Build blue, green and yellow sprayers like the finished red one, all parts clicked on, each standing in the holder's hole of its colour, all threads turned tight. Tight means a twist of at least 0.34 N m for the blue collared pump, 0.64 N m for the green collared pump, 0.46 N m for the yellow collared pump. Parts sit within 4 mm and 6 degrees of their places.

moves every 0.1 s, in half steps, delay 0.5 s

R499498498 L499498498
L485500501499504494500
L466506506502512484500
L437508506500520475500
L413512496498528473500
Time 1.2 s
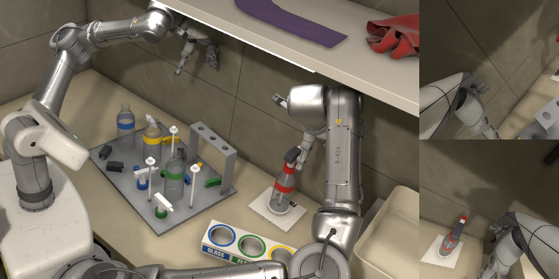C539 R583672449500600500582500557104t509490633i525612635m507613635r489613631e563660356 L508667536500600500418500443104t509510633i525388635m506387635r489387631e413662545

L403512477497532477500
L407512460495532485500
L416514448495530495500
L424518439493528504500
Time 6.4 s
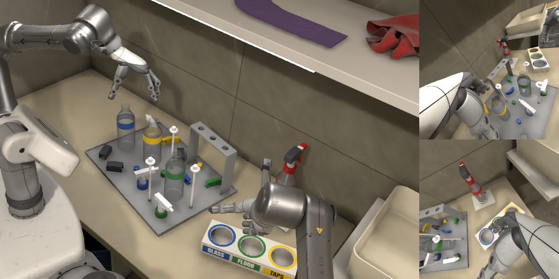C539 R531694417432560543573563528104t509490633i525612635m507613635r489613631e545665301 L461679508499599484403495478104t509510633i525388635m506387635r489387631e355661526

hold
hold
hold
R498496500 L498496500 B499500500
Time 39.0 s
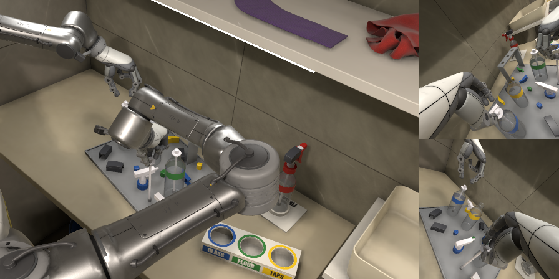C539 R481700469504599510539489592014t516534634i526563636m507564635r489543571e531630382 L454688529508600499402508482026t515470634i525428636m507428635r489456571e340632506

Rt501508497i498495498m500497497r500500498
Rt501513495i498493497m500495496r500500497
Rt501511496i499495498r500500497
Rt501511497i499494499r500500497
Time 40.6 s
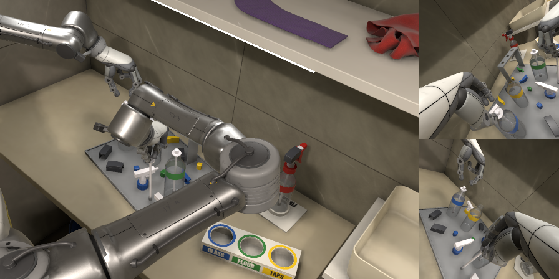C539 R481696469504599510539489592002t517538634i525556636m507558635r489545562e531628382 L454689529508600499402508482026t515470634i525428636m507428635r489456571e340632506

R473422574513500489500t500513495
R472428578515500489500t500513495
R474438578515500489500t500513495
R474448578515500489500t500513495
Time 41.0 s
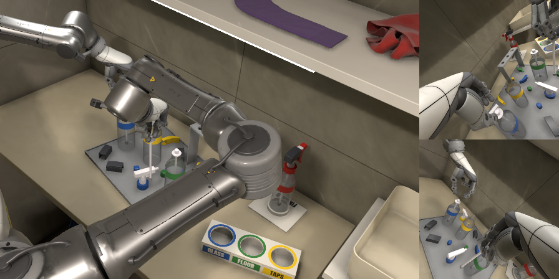C539 R480679472507599513538486591002t517539634i526556635m507558635r489547561e528617381 L454688529508600499402508482026t515470634i525428636m507428635r489456571e339632506

R477466564515500489500t500513495
R484488543514500491500t500513496
R493502523510500494500t500514496
Rt500514496
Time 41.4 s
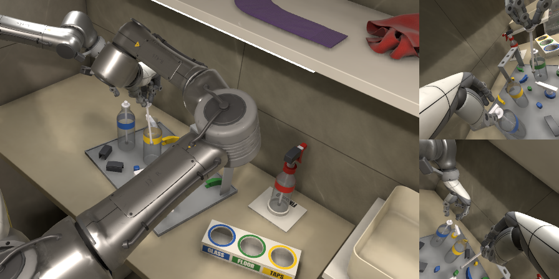C539 R475662488514597521537475590002t517539634i526556636m507558635r489547560e518609390 L454689529508600499402508482026t515470634i525428636m507428635r489456571e340632506

Rt500514496
Rt500513495
R499498496502500499500t500513495
Rt500513495
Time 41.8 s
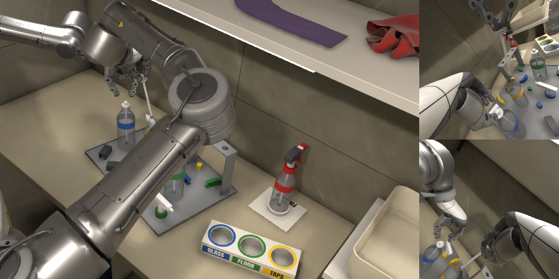C539 R470655502521593529535465587002t517539634i526556636m507558635r489547560e508606398 L454689529508600499402508482026t515470634i525428636m507428635r489456571e340632506

Rt500513496
R499502496t500513496
R500510498t500513496
R500522498t500514496
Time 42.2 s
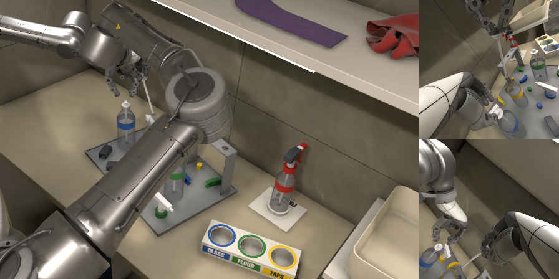C539 R470655504522593531534463586002t517539634i526556636m507558635r489547560e507607399 L455688529508600499402508482026t515470634i525428636m507428635r489456571e340632506

R500530498t500514496
R500538498t500513496
R502546500t500513495
R508554508498498501500t500513495
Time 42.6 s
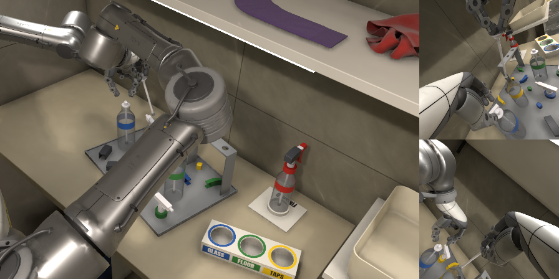C539 R470656504523592532534462586002t517539634i526556636m507558635r489547560e507607399 L454688529508600499402508482026t515470634i525428636m507428635r489456571e340632506

R517562516495500505500t500513495
R523568524489500510500t500513496
R528570529482500516500t500513496
R528568529479500520500t500513496
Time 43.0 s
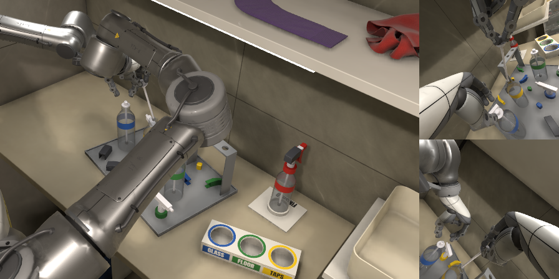C539 R470662504523592532534462586002t517539634i526556636m507558635r489547560e507610400 L454688529508600499402508482026t515470634i525428636m507428635r489456571e340632506

R523568526477500519500t500513496
R515560516482500516500t500513496
R508546508489500510500t500513496
R504532501495500505500t500513496
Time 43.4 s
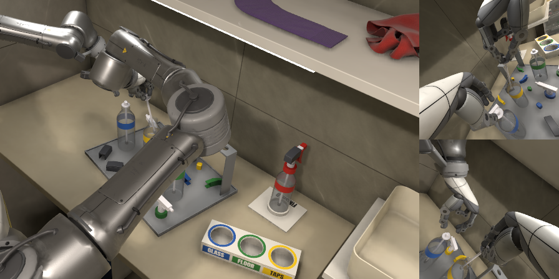C539 R473675508519594527535467588002t517539634i526556636m507558635r489547560e508618403 L454688529508600499402508482026t515470634i525428636m507428635r489456571e340632506

R501524496t500513496
R499518496t500513496
Rt500513496
R500500498502500500500t499513496
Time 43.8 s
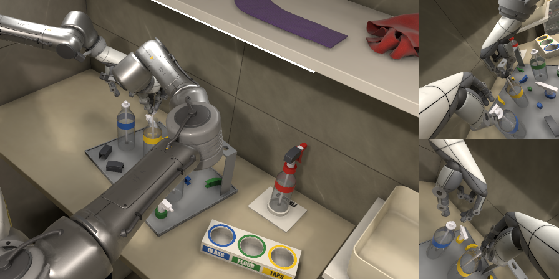C539 R478690513506599511538487591002t517539634i526556636m507558635r489547560e506630407 L454689529508600499402508482026t515470634i525428636m507428635r489456571e340632506

Rt499513496
Rt499513496
Rt499513496i499495498
Rt499513496
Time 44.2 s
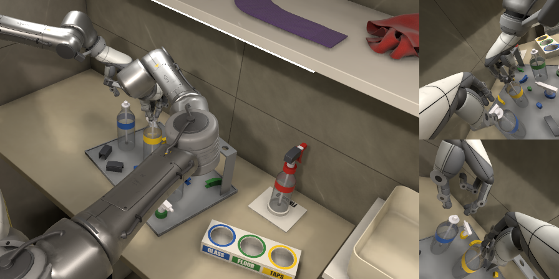C539 R478697513504600509539490592002t517539634i526556636m507558635r489547560e506634408 L454688529508600499402508482026t515470634i525428636m507428635r489456571e339632506

Rt500507498i499497499m500496498
Rt500499500i499500500m500499500
Ri500501500m500501500
R499500496t500499500i500501500
Rt500499500i500501500m500502500
Ri500502500
Rt499494500i500506500m500506500
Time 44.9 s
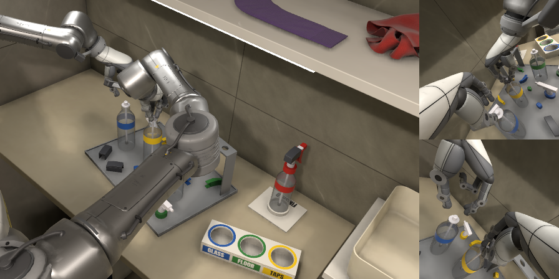C539 R478697513504599509539490592003t516538634i526556636m507558636r489547560e506635408 L454688529508600499402508482026t515470634i525428636m507428635r489456571e340632506

Rt498490500i501514499m500512499r500498505
Rt498486500i499515499m500515499r500497507
Rt498487500i499509500m500508500r500497507
Rt498489500r500499506
Rm500498501
Rr500500503
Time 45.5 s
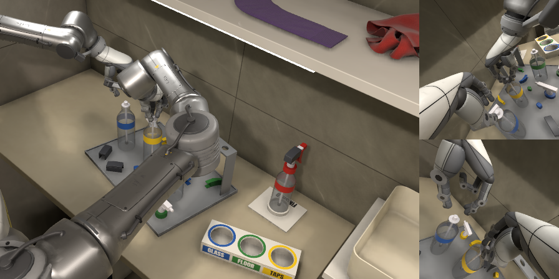C539 R478697513504599509539490592010t516536634i526561636m507562635r489547560e506634408 L454688529508600499402508482026t515470634i525428636m507428635r489456571e340632506

hold
Rt500499501
Rt500500501
Rt500501502
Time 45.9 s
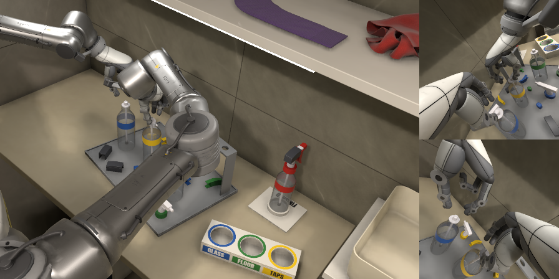C539 R478697513504599509539490592033t514523633i525572635m507573635r489543569e506634408 L454688529508600499402508482026t515470634i525428636m507428635r489456571e340632506

Rt500501501
Rt500501501
hold
R501488496t500500501e500506500
R499464496
R503444488t500501500 L502486492502506500500t499503500i500497500m500497500
